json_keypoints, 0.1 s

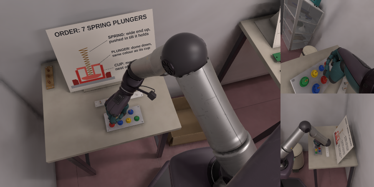R 332 348 39, -18 12 -98, -63 75 21, 0, tips 18 38 106, 20 52 108, 6 43 70, -10 41 62, -21 40 56. Base. Camera -7 271 898, 47 -3 -88, -10 -100 -2
{"arm": {"points": [354.2, 333.9, 156.0, 338.5, 340.9, 36.8, 325.9, 355.9, 41.0], "thumb": [17.9, 37.7, 106.0], "index": [19.7, 52.0, 108.0], "middle": [6.5, 43.5, 70.4], "ring": [-9.7, 41.0, 62.3], "little": [-21.0, 39.6, 56.4]}, "base": [0.0, 0.0, 0.000]}

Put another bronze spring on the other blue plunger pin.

{"arm": {"points": [354.5, 336.0, 151.1, 338.8, 343.1, 31.9, 326.2, 358.0, 36.1], "thumb": [17.4, 39.4, 105.6], "index": [19.9, 50.2, 106.7], "middle": [6.4, 43.5, 70.3], "ring": [-9.8, 40.7, 62.5], "little": [-21.0, 39.5, 56.8]}, "base": [-0.2, -0.2, 0.000]}
